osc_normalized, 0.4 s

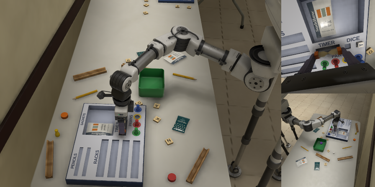R 791 146 66, 0 0 -100, 0 -100 0, 83. Base. Camera 692 1018 1056, 2 -73 -69, -100 -4 1

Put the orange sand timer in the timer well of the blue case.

[-0.001, -0.005, -0.043, 0.000, 0.000, 0.000, -0.46, 0.000, 0.000, 0.000]
